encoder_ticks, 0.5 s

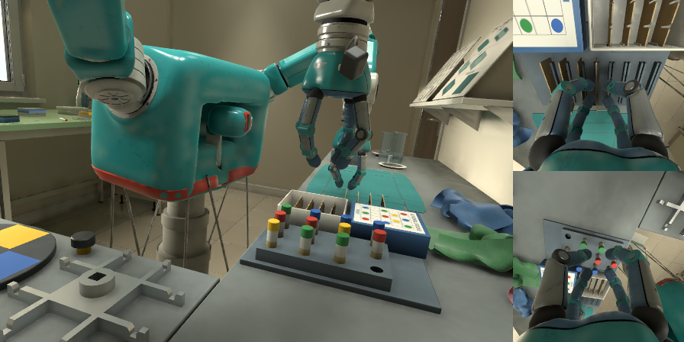R joints 115 74 -93 113 115 -84 -98, 416 -248 186, 0 0 -100, -92 39 0, 31, tips 0 -22 123, 22 0 123, 0 22 123, -22 0 123. L joints 123 41 -110 112 -65 57 -47, 391 86 80, 0 0 -100, -61 -79 0, 21, tips 0 17 123, 17 0 123, 0 -17 123, -17 0 123. Torso joints 339. Base. Camera 508 -655 250, -42 88 -22, 89 44 8
3357,2885,990,3337,3360,1095,938,31,0,-22,123,22,0,123,0,22,123,-22,0,123,3445,2516,794,3320,1310,2700,1508,21,0,17,123,17,0,123,0,-17,123,-17,0,123,339,0,0,2048

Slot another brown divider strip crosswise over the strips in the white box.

3357,2885,991,3337,3360,1094,939,31,0,-22,123,22,0,123,0,22,123,-22,0,123,3431,2546,768,3345,1284,2687,1499,21,0,17,123,17,0,123,0,-17,123,-17,0,123,338,0,0,2048
